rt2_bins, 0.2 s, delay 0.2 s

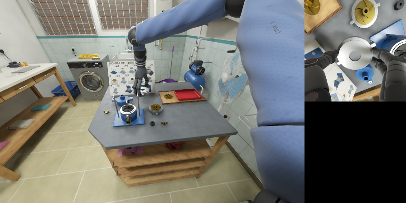R 811 -82 130, -1 0 -100, -78 62 1, 92, tips 0 -59 176, 15 55 178, -15 54 178. Base. Head -12 36. Camera 143 -21 506, 79 -16 -59, -20 -98 0

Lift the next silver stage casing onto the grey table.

0 137 120 103 128 128 128 126 128 128 128 128 128 128 128 128 128 128 128 128 128 128
